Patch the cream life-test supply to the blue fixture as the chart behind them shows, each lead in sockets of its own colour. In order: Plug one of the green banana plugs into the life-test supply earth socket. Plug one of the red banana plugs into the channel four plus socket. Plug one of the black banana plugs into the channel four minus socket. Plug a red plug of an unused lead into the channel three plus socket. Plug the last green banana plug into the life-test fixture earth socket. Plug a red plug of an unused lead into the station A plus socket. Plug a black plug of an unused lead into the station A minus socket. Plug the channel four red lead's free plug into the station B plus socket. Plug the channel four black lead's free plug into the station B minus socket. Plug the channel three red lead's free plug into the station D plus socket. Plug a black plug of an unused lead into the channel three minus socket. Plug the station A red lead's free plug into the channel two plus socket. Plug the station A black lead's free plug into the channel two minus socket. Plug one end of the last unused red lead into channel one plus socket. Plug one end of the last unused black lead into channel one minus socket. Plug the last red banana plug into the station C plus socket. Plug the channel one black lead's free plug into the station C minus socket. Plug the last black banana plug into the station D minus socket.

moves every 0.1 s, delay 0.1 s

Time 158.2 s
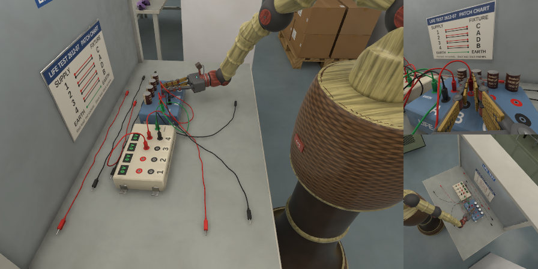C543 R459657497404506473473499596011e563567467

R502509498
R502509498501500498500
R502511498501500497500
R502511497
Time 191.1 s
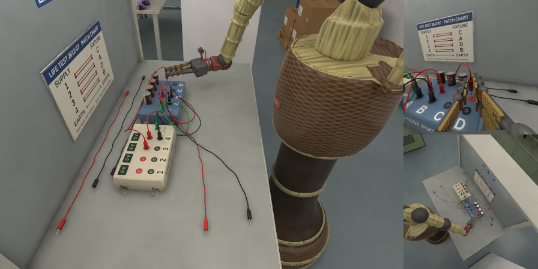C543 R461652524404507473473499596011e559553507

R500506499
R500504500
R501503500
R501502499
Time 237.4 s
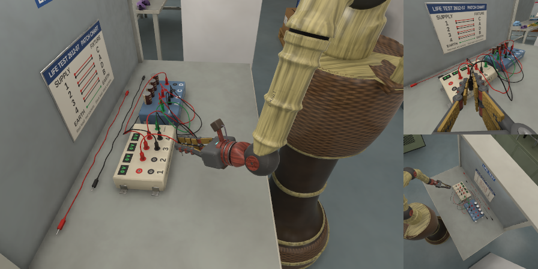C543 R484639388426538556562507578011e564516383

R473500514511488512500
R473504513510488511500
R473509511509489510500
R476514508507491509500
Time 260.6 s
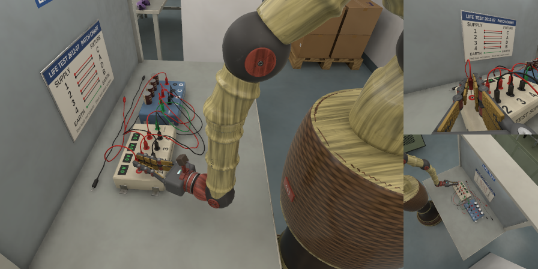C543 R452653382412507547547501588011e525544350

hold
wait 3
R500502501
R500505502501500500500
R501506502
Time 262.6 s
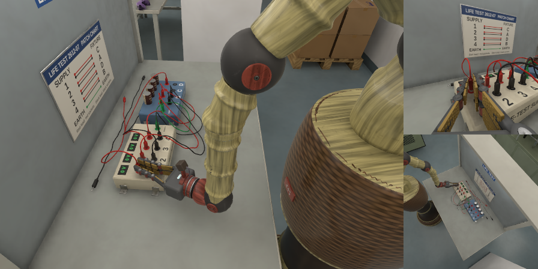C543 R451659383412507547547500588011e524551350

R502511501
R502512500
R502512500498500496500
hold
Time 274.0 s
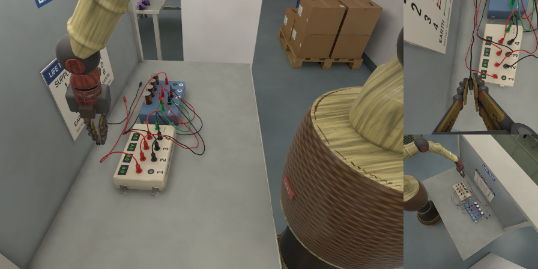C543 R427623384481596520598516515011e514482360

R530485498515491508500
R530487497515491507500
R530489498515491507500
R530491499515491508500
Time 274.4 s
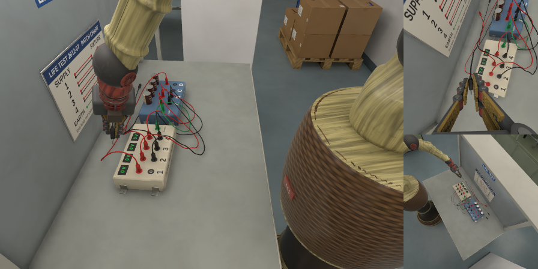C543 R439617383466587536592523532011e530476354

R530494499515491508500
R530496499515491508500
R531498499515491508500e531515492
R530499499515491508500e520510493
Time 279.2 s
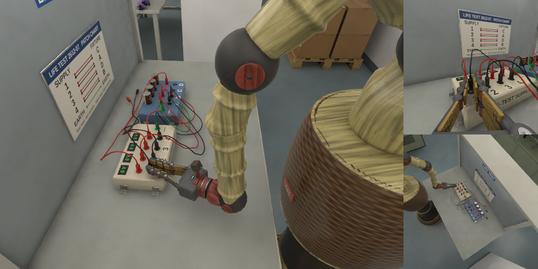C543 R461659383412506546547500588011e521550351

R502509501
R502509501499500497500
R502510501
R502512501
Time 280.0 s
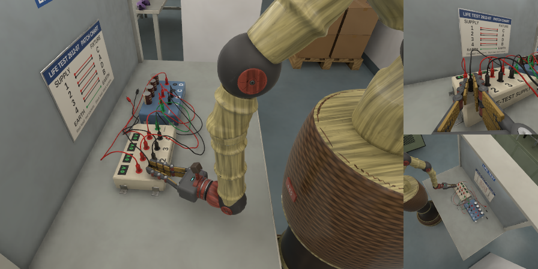C543 R461660383412506547547500588011e521553351

R502500501499500499500
R502497501
R501496501500500500500
hold
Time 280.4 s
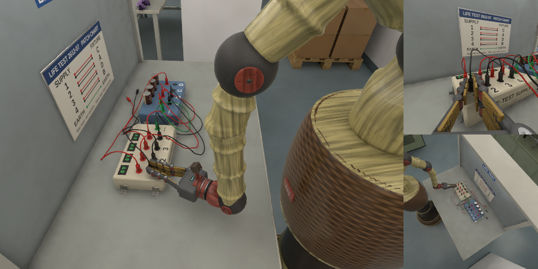C543 R461660383412507547547500588011e521552351

hold
R501496501500500501511
hold
hold
hold
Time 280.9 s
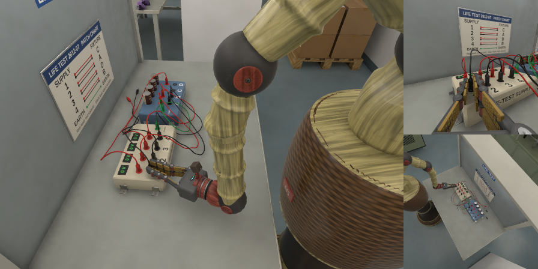C543 R461660383412507547547500588011e521551351

hold
R502500500
R502500499
R508499496
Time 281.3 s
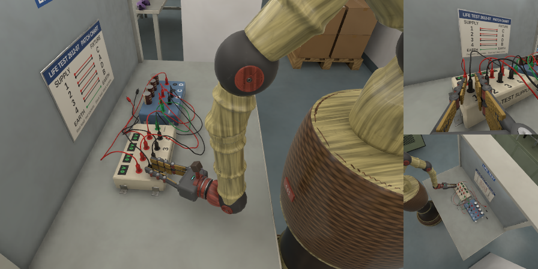C543 R461660383412506547547500588022e521551351

R516496493
R522488489
R523480488500501500500
R516478493499507500500
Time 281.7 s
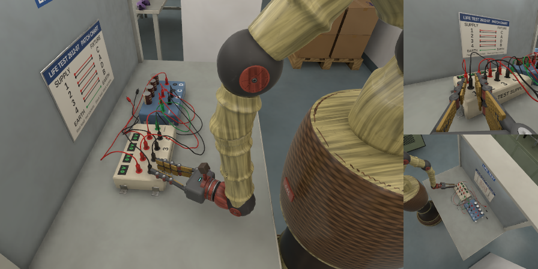C543 R468657379412506547547500588022e523550348

R508480498498515501500
R502483501497519502500
R502485502497520502500
R502485503496520502500
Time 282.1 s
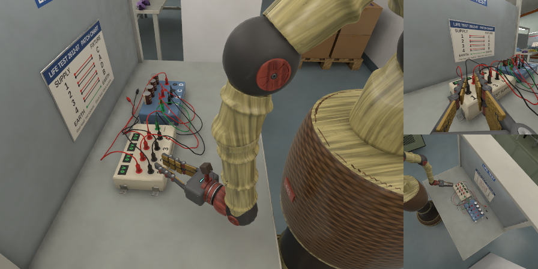C543 R471650378423507563563504577022e523541336

R503485503495520503500
R502486503495519503500
R502487504495519503500
R502487504494519504500
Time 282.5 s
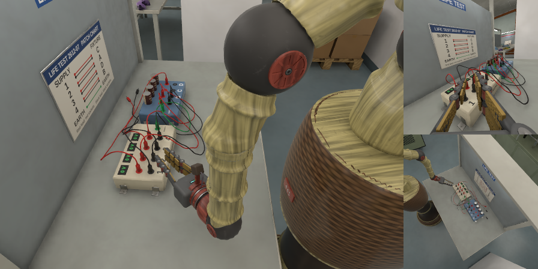C543 R472644379442510581582511557022e523534327

R501487504494519504500
R501488504494519504500
R501489505494519505500
R502489505493518505500
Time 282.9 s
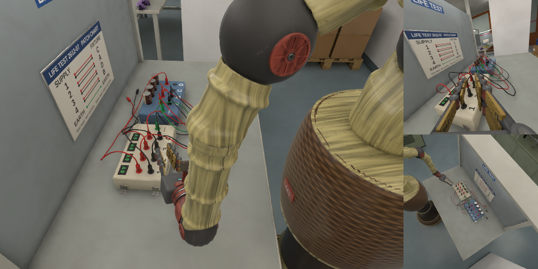C543 R473640380465514593593520532022e521529324

R501489505493518506500
R502489506493518506500
R502490506493517506500
R501490506493517507500
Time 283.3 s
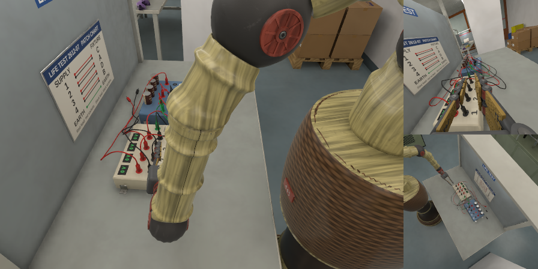C543 R473636382488522597596529505022e519524325

R501490505493517507500
R502490506493517507500
R502491506493517507500
R501491506493516508500
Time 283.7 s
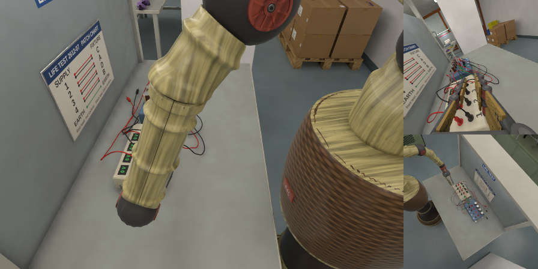C543 R473632384509532594590538479022e517518329

R501491506493516508500
R502491506493516509500
R502491506493516509500
R501492506493516509500
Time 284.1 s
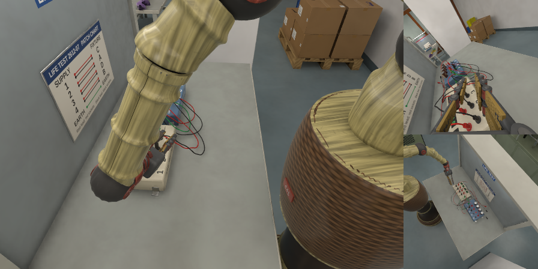C543 R474629386525543586577545455022e515513335

R500492506493516509500
R501492507493516510500
R502492507493515510500
R501492506494515510500
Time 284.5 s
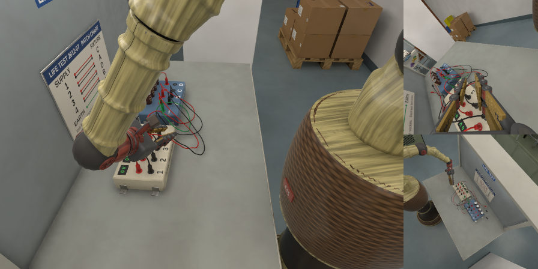C543 R473626388537556574558549434022e515508341

R501493506494515510500
R500492506494515511500
R501493507494515511500
R501493507494515511500
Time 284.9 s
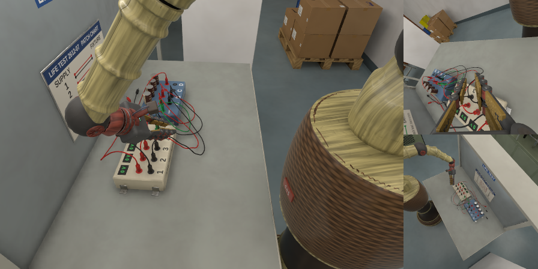C543 R473624391542568560534549420022e517502348

R501493506494515511500
R500492506494515511500
R501494506494514511500
R500493507494514512500
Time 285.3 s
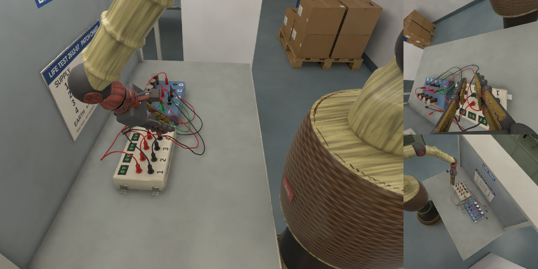C543 R473622393542580544508545411022e521496355

R500493507495515512500
R500493507495515512500
R501494506495514511500
R500493506495514512500
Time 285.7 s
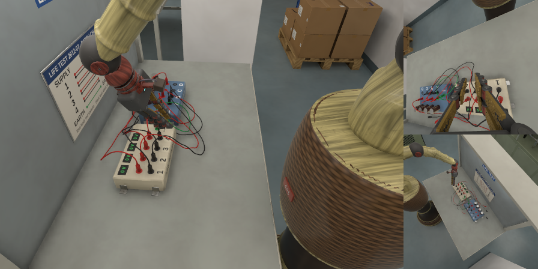C543 R472620397535589529482537409022e526490361

R500493507495515512500
R500493507495515512500
R499493507495514512500
R500493508496514512500
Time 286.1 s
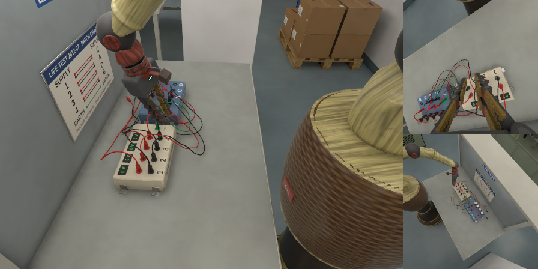C543 R472617400523596516457525413022e533484366

R500493508496514512500
R499493508496514512500
R499493508496514512500
R500493509496514512500
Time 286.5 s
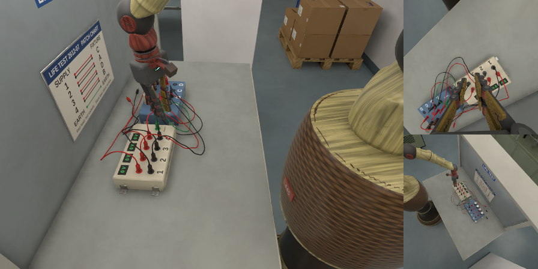C543 R471615403509599507437511423022e540479370

R500493509496514512500
R499493508497513511500
R500494507497511509500
R500494505498509508500
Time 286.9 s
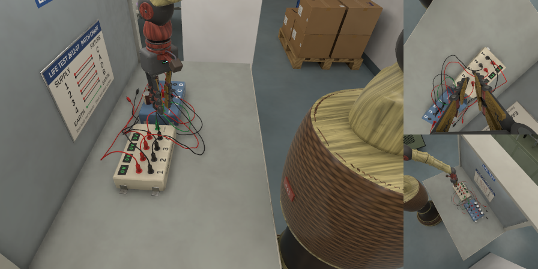C543 R470613407493600501423496437022e547476373

R500495505498508507500
R500496503499506505500
R501497503499504503500
R501497501
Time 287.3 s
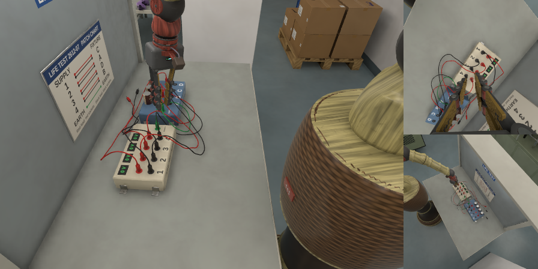C543 R470612410484599500417487445022e551475373

R501498500500501501500
hold
hold
R501497499
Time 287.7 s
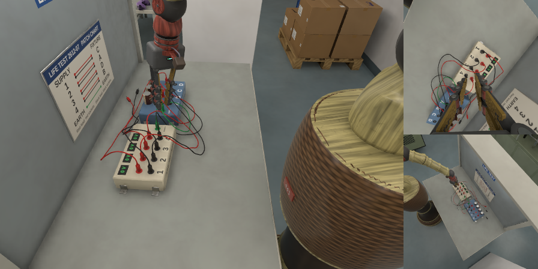C543 R470612410483599500417486447022e552475374

hold
R501497498
hold
hold
hold
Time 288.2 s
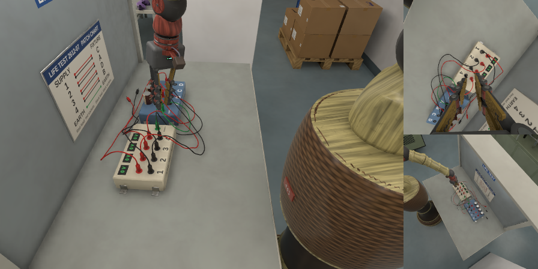C543 R470611410483599500417486447022e552474373

B500499500
B499494500
R501498499 B498487500
B497480500
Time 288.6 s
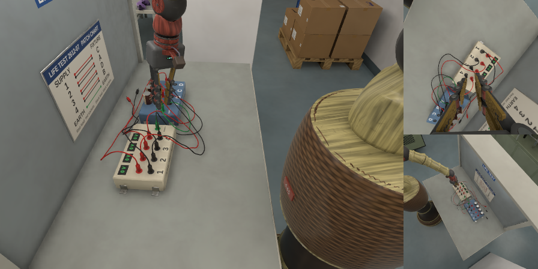C543 R470611411483599500417486447022e552474374

B496473500
B495467501
B494461501
B493456500
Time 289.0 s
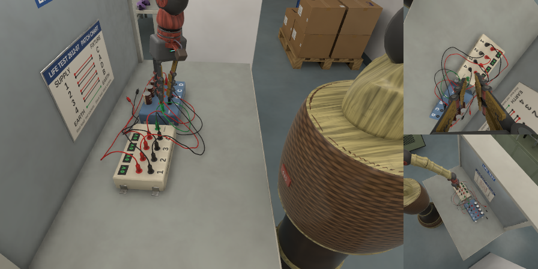C543 R471611423483599500417486447022e553474385

B492452500
B492448500
B492445501
B492443501
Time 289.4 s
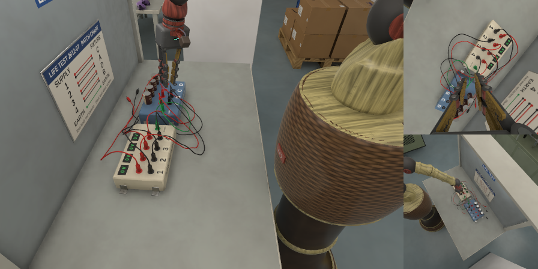C543 R472611444483599500417486446022e554474405

B491442500
B491442500
R502498499 B491443500
B491445501
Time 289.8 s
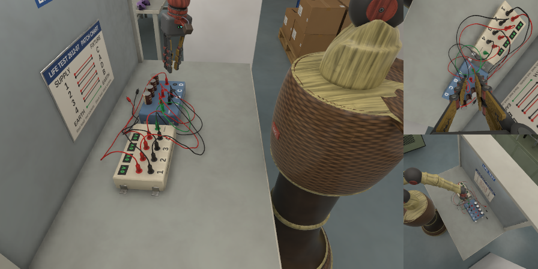C543 R473611468483599500417486446022e555474429

B492447501
B493450500
B493454500
B493459500
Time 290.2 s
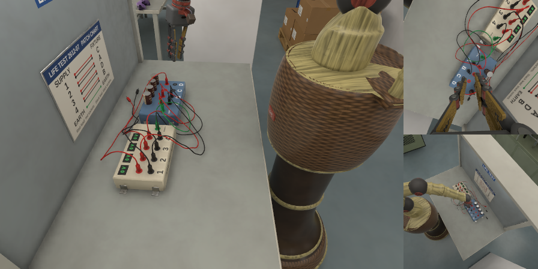C543 R475611490483599500417486446022e557474452

B494465501
B496471500
B497477500
B498484500
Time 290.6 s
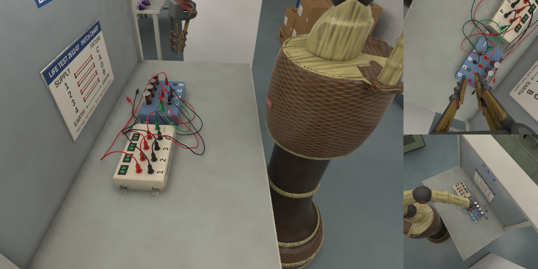C543 R476611504483599500417486446022e558474467

B498491500
hold
hold
hold
